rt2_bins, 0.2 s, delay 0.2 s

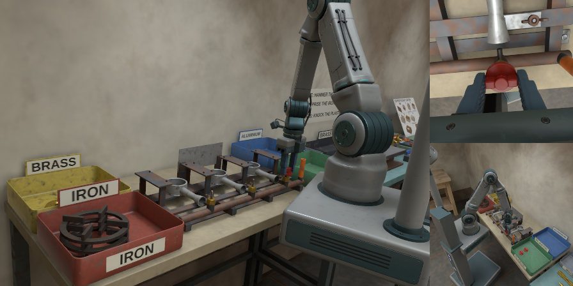R 299 -245 66, 0 -1 -100, -32 -95 1, 39. Base. Camera -30 960 470, 45 -86 -26, -87 -48 9

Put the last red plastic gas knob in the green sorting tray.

0 128 128 146 128 128 128 196 128 128 128
